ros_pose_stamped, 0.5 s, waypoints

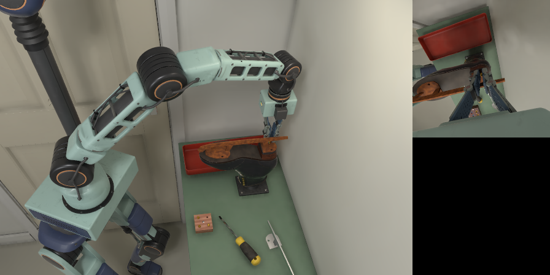R 488 373 1043, 1 -1 -100, 89 46 0, 8. Base. Camera 542 -382 1891, -22 61 -76, 94 34 0
pose: {position: {x: 0.4880, y: 0.3732, z: 1.0433}, orientation: {x: 0.519, y: 0.855, z: -0.002, w: 0.004}}
gripper: {position: 0.0082}
base: {forward: 0.0000, left: 0.0000, turn_left: 0.000}

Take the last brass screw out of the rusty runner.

pose: {position: {x: 0.4832, y: 0.3731, z: 1.0928}, orientation: {x: 0.519, y: 0.855, z: -0.002, w: 0.004}}
gripper: {position: 0.0074}
base: {forward: 0.0000, left: -0.0002, turn_left: 0.000}
